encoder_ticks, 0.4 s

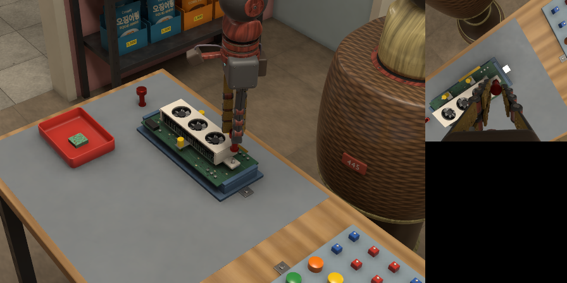R joints 21 -1 39 110 1 31 -164, 428 -147 138, 0 1 -100, 61 79 0, 23. Torso joints 265. Camera 1139 458 885, -56 -52 -64, -70 71 3
2282,2041,2496,3297,2055,2405,187,23,265

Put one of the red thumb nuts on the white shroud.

2281,2059,2513,3293,2048,2372,188,13,265
